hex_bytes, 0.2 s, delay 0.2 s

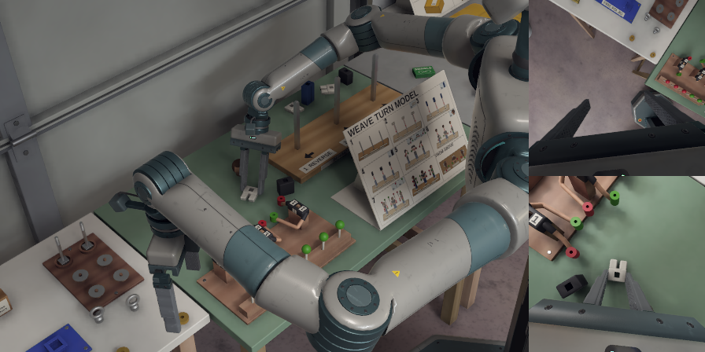R -97 1340 1524, -12 94 -32, -94 0 35, 40. L -186 978 842, 0 100 0, 17 0 99, 128. Base. Camera 1357, -3 65 76, 100 5 0

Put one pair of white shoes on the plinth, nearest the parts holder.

7947A55F17CB7FD88FC30800800800800800800000800800800
